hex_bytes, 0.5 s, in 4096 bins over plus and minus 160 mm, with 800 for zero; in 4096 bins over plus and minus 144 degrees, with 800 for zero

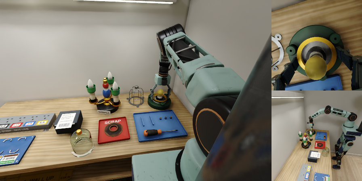R 193 530 797, 0 100 0, 99 0 15, 112. Base. Camera 580, 1 51 86, 100 -2 0

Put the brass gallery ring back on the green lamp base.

8017FA86B800800800390800800800
